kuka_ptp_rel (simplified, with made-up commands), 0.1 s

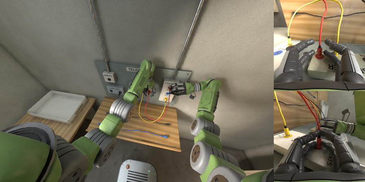R joints 21 37 16 53 138 -153 -23, 599 -170 323, 1 93 -38, -11 37 92, 0, tips 18 -4 146, 18 5 146, -18 9 146, -18 -14 145. L joints -18 30 49 31 134 141 54, 598 -9 258, -2 -13 -99, 5 99 -13, 27, tips 18 21 147, 18 -21 146, -18 -21 147, -18 21 147. Torso joints 833. Base. Head 9 48. Camera 100 11 829, 66 11 -74, 16 -99 0

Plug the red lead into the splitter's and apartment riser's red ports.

L: GRIP(24.1)
L: SET_thumb({thumb_x 0.0, thumb_y -1.2, thumb_z -0.2})
